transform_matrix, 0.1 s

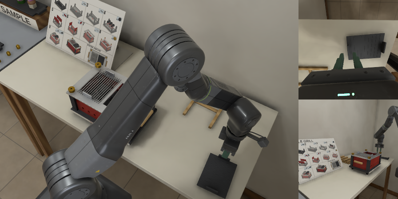R 485 -317 71, 0 1 -100, -99 -10 0, 28. Base. Camera -95 -343 984, 53 33 -78, 55 -84 2
matrix: 0.104 -0.995 -0.001 0.485 -0.995 -0.104 0.006 -0.317 -0.006 0.001 -1.000 0.071; gripper: 0.028
base: 0.000 0.000 0.000

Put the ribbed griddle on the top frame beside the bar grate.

matrix: 0.104 -0.995 -0.001 0.485 -0.995 -0.104 0.006 -0.317 -0.006 0.000 -1.000 0.058
